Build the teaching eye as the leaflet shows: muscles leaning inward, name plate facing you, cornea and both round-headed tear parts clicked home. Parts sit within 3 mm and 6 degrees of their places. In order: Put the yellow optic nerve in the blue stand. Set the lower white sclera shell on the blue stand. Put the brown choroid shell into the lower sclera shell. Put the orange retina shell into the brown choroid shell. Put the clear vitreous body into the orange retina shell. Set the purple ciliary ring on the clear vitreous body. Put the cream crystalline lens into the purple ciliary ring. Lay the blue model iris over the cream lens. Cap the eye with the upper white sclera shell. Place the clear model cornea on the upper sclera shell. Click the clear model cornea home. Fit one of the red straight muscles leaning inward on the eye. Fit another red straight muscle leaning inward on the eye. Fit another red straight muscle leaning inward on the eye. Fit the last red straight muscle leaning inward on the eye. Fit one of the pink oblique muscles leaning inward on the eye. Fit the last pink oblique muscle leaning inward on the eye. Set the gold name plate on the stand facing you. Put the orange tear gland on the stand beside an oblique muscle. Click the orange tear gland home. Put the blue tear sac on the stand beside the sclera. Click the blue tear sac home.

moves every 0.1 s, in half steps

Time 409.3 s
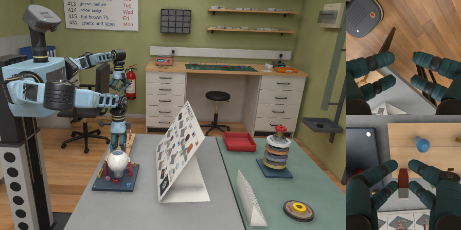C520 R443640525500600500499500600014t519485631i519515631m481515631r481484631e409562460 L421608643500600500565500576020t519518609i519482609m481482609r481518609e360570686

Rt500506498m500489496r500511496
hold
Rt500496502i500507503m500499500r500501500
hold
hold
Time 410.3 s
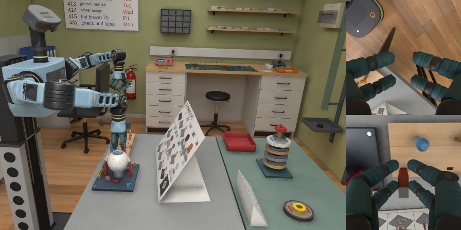C520 R443639525500600501499499600011t519486631i519513631m481515632r481485632e409562460 L421608643500600500565500576020t519518609i519482609m481482609r481518609e360570686

R498442497500492500500
R497420492500480500500
R498396485500466500500m500496499
R497382464500452500500m500495498r500505498e469460472
R497380438500442500500e451460455
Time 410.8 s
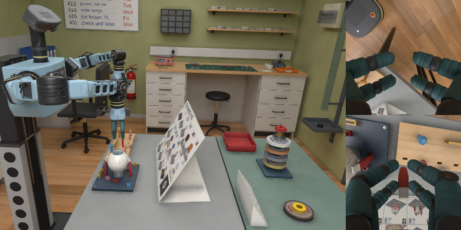C520 R443621522500600501481499598011t519486631i519513631m481515632r481485632e405557457 L421608644500600500565500576020t519518609i519482609m481482609r481518609e360570686

R496392411502432499500
R496410384502424499500m500495498r500505498
R496426368502418499500
R494438358500414500500m500494498
R499446355500414500500r500506498
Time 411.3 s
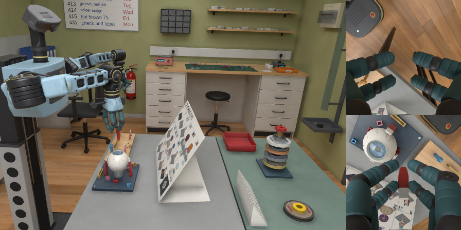C520 R443605500501600503435498576011t519486631i519513631m481515631r481485631e392555445 L421607643500600500565500576020t519518609i519482609m481482609r481518609e360570686

R508452354500414500500e433514457
R518472359500414500500e447514467
R528502367500416500500e463514478
R528548390499420498500m500493498
R523592420499428498500r500507497
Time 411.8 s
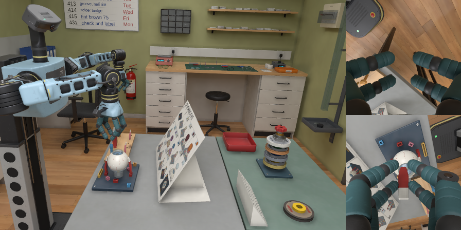C520 R447604476499600504405498531011t519486631i519513631m481514631r481485631e381558438 L421608643500600500565500576020t519518609i519482609m481482609r481518609e360570686

R513620452501436497500
R506630475501446497500m500493497
R499618491501460497500
R497596499
R497566502499488498500m500492497
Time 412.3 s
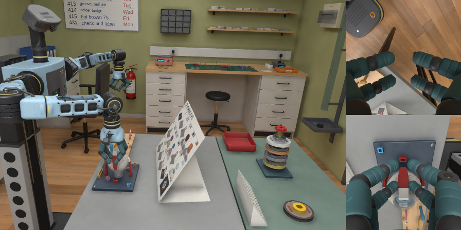C520 R449626472499600504400499501011t519486631i519513631m481514631r481485631e380565437 L421607643500600500565500576020t519518609i519482609m481482609r481518609e360570686

R497538502r500508497
hold
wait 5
R498498501m500491497r500509497
hold
hold
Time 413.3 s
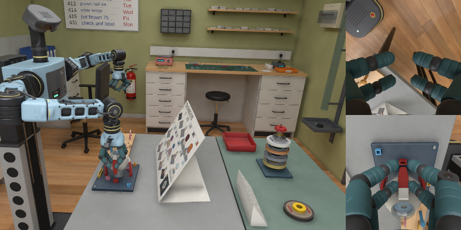C520 R449629472499600504400499500011t519486631i519513631m481514631r481486631e380566437 L421607643500600500565500576020t519518609i519482609m481482609r481518609e360570686

R498506501
R498516501
R498530501
R499536498r500510497
R499530498
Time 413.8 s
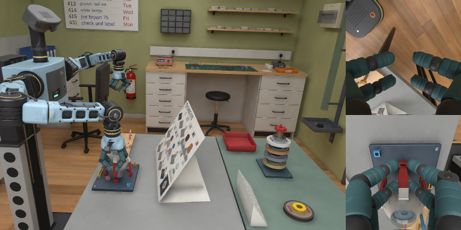C520 R449634472499600504400499500011t519486631i519513631m481514631r481486631e381567437 L421607643500600500565500576020t519518609i519482609m481482609r481518609e360570686

R497520499m500490497
R497510499r500510497
R498506501
R498510501
R498514501
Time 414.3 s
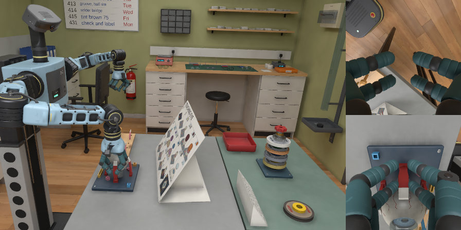C520 R449636472499600504400499500011t519486631i519513631m481514632r481486632e381567437 L421607643500600500565500576020t519518609i519482609m481482609r481518609e360570686

R497514499
R497508499
Rm500489496
Rr500511496
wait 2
Rt500494500i500506500m500496496r500504496
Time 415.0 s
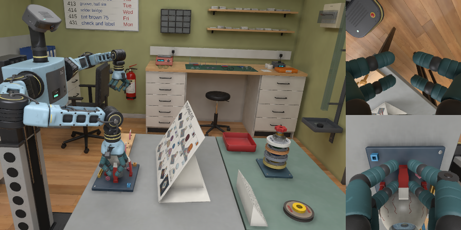C520 R449638472499600504400499500011t519486631i519513631m481514632r481486632e381568437 L421607643500600500565500576020t519518609i519482609m481482609r481518609e360570686

Rm500497496r500503496
Rm500497497r500502497
Rm500498498r500502498
Rm500499499r500501499
Rm500500499r500500499
hold
Rm500501500r500499500
Rm500502501r500499501
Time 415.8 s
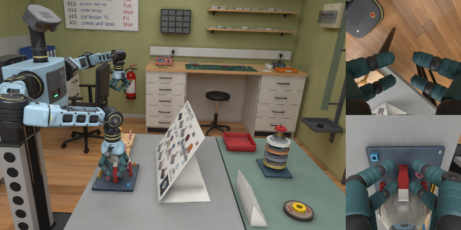C520 R449638472499600504400499500023t519480631i519519631m481516629r481484629e381568437 L421607643500600500565500576020t519518609i519482609m481482609r481518609e360570686

Rr500498502
Rm500503502r500497502
hold
hold
hold
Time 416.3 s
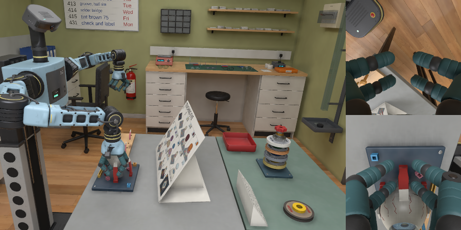C520 R449638472499600504400499500023t519480631i519519631m481519631r481481631e381568437 L421607643500600500565500576020t519518609i519482609m481482609r481518609e360570686

hold
R498482489
R498462482500502500500e488486496
R498432482500504500500e488480496
R497406495500510500500t500501500i500499500m500499500r500501500e492474498
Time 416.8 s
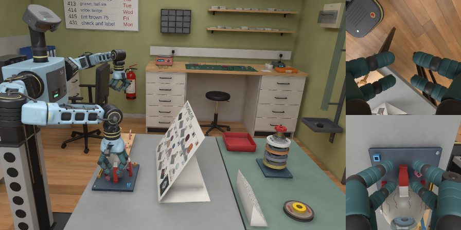C520 R449633470499600504400499500023t519480631i519519631m481519631r481481631e380566437 L421607643500600500565500576020t519518609i519482609m481482609r481518609e360570686

R495386529500522500500t500504499i500494498m500494498r500506498
R493384568498536501500t500501500i500499500m500499500r500501500
R489412615499550503500t500503499i500495499m500495499r500505499
R487450649499562503500t500499501i500501501m500501501r500499501
R486486671499570503500t500503499i500496499m500496499r500504499e581472551
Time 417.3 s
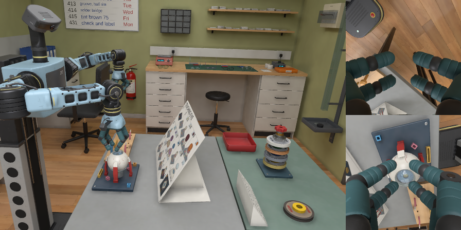C520 R448616480500600503402499520016t519483631i519516630m481516630r481485630e384561439 L421607643500600501565500576020t519518609i519482609m481482609r481518609e360570686

R485508681499578503500t500500501i500502501m500502501r500498501e592472565
R486520685501582502500e600474581
R484526687501584502500i500502501m500502501e601478595
R487530687501586502500e601484609
R487532687500586500500e598486627
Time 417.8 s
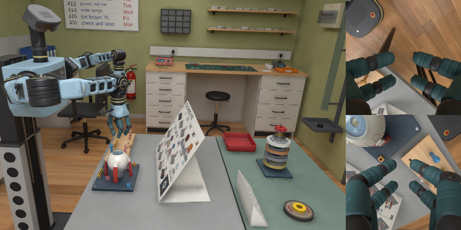C520 R446618518500600502428499570017t519483632i519517631m481517631r481483631e403556454 L421608643500600501565500576020t519518609i519482609m481482609r481518609e360570686

R487532687500586500500e590494637
R487530687500582500500e580498651
R486530685500578500500e567504661
R486530683500572500500e552512663
R485532669500560500500e536518657
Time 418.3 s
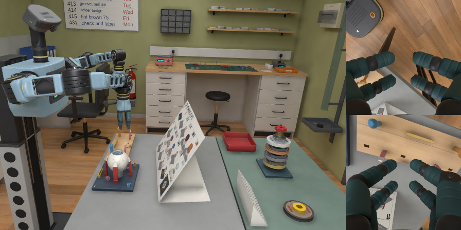C520 R444623550500600500470500595017t519483632i519517631m481517631r481483631e418555483 L421608644500600501565500576020t519518609i519482609m481482609r481518609e360570686

R487534649502548499500e521522640
R489538611502534499500
R493538575503524498500
R495530541
hold
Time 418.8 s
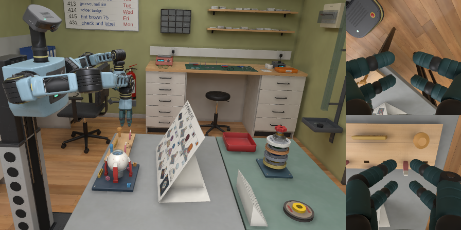C520 R442630575500600499498501600017t519483632i519517631m481517631r481483631e421559503 L421608644500600500565500576020t519518609i519482609m481482609r481518609e360570686

R499508506502502499500
hold
hold
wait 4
R497498495
hold
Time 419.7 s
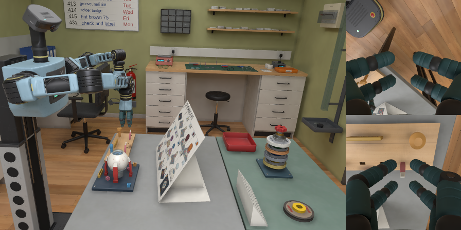C520 R442631576500600500499500600017t519483632i519517631m481517631r481483631e421560504 L421608644500600500565500576020t519518609i519482609m481482609r481518609e360570686

hold
hold
hold
R498518497
R498534497
R498552497
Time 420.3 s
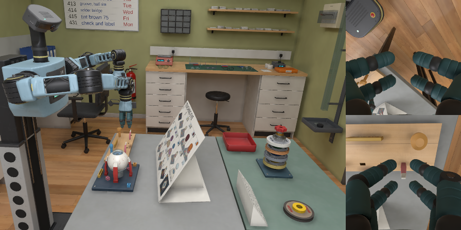C520 R442633575500600500499500600017t519483632i519517631m481517631r481483631e421561504 L421608644500600500565500576020t519518609i519482609m481482609r481518609e360570686

R499556498
R499550498
R496540498
R496524498
hold
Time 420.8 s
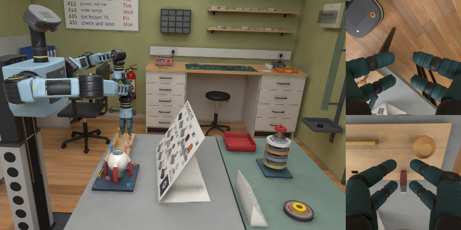C520 R442642575500600500499500600017t519483632i519517631m481517631r481483631e421566505 L421608644500600500565500576020t519518609i519482609m481482609r481518609e360570686

hold
Rt500506500i500495500m500495500r500506500
R499500498
Rt500503500i500497500m500497500r500503500
Rt500505498i500493498m500493498r500506498
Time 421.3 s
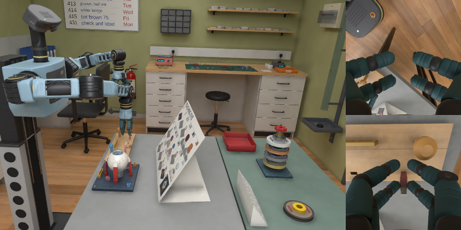C520 R442643575500600500499500600008t519488632i519513631m481513631r481487631e421566505 L421608644500600500565500576020t519518609i519482609m481482609r481518609e360570686

Rt500501500i500498500m500497500r500502500
Rr500502500
Rm500498500
Rr500503499
Rm500497499
hold
Rr500503499
R498496497m500496499r500504499
R498486497e499486503
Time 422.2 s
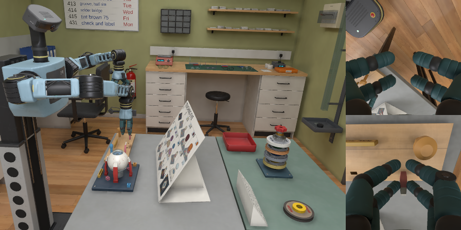C520 R442643575500600500499500600006t519489632i519511631m481512632r481488632e421566505 L421608644500600500565500576020t519518609i519482609m481482609r481518609e360570686

R499470498500502500500
R498452497500510500500m500496498r500504498
R499436494500522500500r500505498
R502414480500542500500
R507398465500562500500m500495498
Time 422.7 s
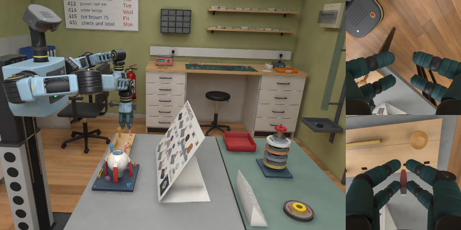C520 R443632574500600500512500599006t519489632i519511631m481512631r481488631e421561503 L421608644500600500565500576020t519518609i519482609m481482609r481518609e360570686

R514398435500584500500e490444443
R520412407498600501500r500505498e485446422
R527442384498612501500e480452411
R531470372498620501500
R531494368497622502500m500494498r500506498
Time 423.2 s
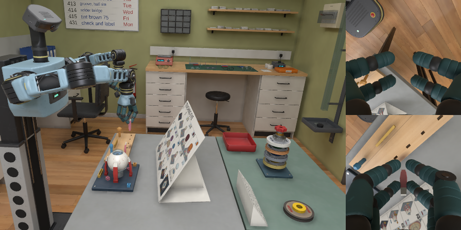C520 R447619558500600500566500575006t519489632i519511631m481512631r481488631e418551489 L421608643500600500565500576020t519518609i519482609m481482609r481518609e360570686

R531508368497624502500
R529516369496624500500e473496418
R532520369496624500500e469494423
R533520367494624499500
R532522362496622498500m500493498
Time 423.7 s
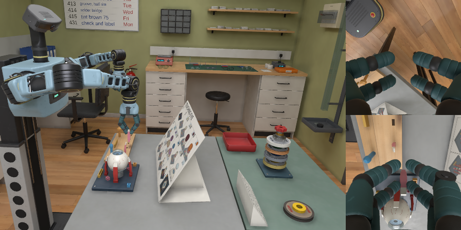C520 R454622531498600498600502494006t519489632i519511631m481512631r481488631e413550472 L421608644500600500565500576020t519518609i519482609m481482609r481518609e360570686

R533522360496616498500
R533524360496608498500m500493497r500507497
R530528366497592499500e469514446
R526532383496574500500e475514459
R514538416497548499500m500493497e483512473
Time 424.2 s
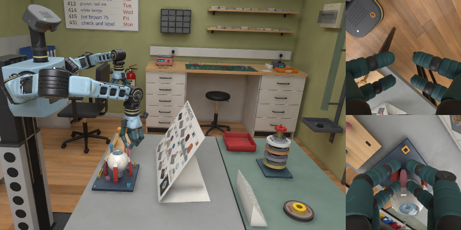C520 R461627506497600498576501435006t519489632i519511631m481511631r481489631e406552459 L421607643500600500565500576020t519518609i519482609m481482609r481518609e360570686

R504540450497528499500e494514487
R498532478e500510496
Re502508499
Rm500492497
Rr500508497
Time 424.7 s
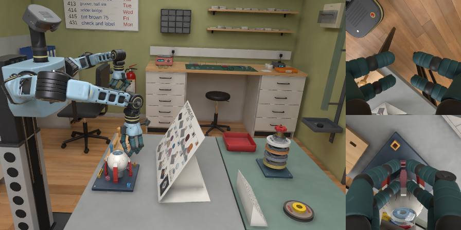C520 R461632501498600497570500429006t519489632i519511631m481511631r481489631e405554458 L421608643500600500565500576020t519518609i519482609m481482609r481518609e360570686

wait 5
R498498501
hold
Rm500491497r500509497
hold
hold
R497508499500498500500
R498518501
R498528501
R498534501
